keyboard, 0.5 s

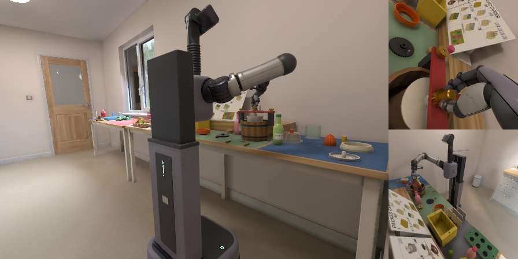R 397 44 1214, 1 100 3, -9 -3 100, 12, tips 12 25 105, 20 50 105, 6 49 105, -9 36 47. Base. Camera 998, -1 15 99, 100 3 0

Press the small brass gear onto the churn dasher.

> z9 thumb -2 -20 5 index 1 11 2 middle 1 12 3
